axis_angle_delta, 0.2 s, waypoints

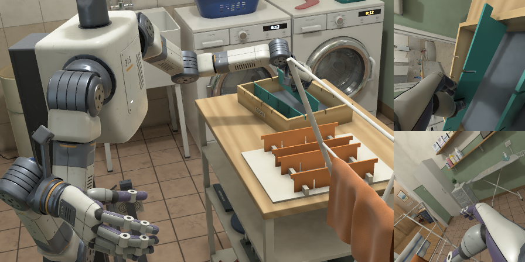R 291 -527 349, 89 36 -27, 38 -92 4, 96, tips 15 -12 123, 21 106 124, 4 106 125, -13 107 122, -28 104 102. L 522 645 82, -23 52 -82, -96 -26 10, 0, tips 15 -40 125, 21 -55 125, 4 -53 125, -12 -50 122, -27 -51 109. Base. Camera 536 -1231 851, -19 88 -44, 98 17 -8

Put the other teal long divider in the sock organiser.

right position: 0.0 0.0 0.0
left position: 0.0 0.0 -1.4; rotation: 0.02 -0.03 1.00 0.8; gripper: 0.0; thumb: -0.1 -1.3 -0.4; index: -0.1 0.7 -0.3; middle: 0.1 0.2 -0.1; ring: 0.0 0.3 -0.1; little: 0.0 0.0 0.0
base: 0.0 0.0 0.0
